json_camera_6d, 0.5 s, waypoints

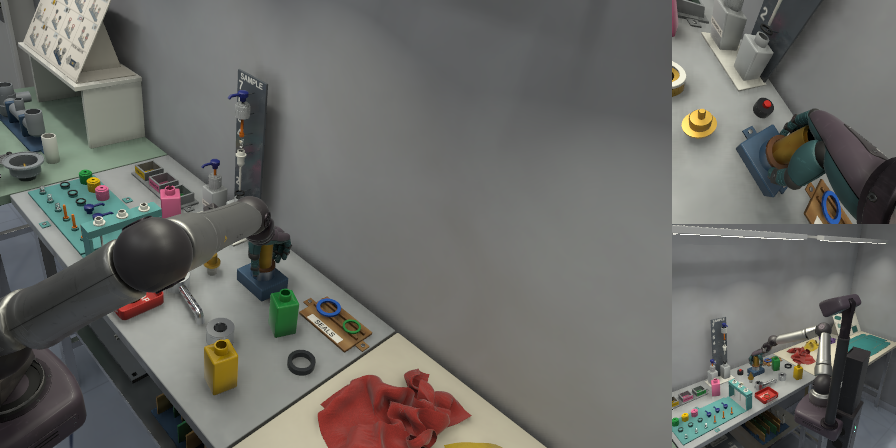R -173 91 1252, -13 82 56, 31 -51 80, 52, tips 15 13 125, 21 81 125, 4 81 125, -12 74 121, -28 77 109. Base. Camera 857, 13 -82 -55
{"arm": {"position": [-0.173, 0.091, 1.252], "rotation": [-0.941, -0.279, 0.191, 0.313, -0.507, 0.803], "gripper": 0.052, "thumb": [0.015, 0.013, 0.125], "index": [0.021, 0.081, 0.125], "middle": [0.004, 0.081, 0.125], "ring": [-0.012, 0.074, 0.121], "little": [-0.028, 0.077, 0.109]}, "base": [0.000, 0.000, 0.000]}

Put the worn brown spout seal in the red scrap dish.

{"arm": {"position": [-0.171, 0.076, 1.242], "rotation": [-0.941, -0.278, 0.191, 0.313, -0.507, 0.803], "gripper": 0.034, "thumb": [0.017, 0.046, 0.116], "index": [0.020, 0.061, 0.122], "middle": [0.004, 0.068, 0.123], "ring": [-0.012, 0.072, 0.121], "little": [-0.028, 0.074, 0.109]}, "base": [0.000, 0.000, 0.000]}
